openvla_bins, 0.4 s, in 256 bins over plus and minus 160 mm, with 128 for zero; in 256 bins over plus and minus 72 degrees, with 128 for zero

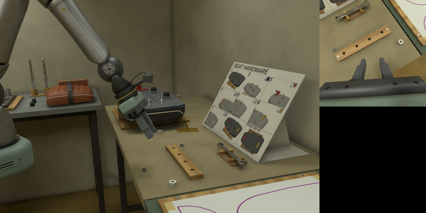R -28 77 944, 53 84 12, -18 25 -95, 33. Base. Camera 418, -4 -97 -25

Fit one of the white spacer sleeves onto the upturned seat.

149 172 62 129 137 132 77 128 128 128
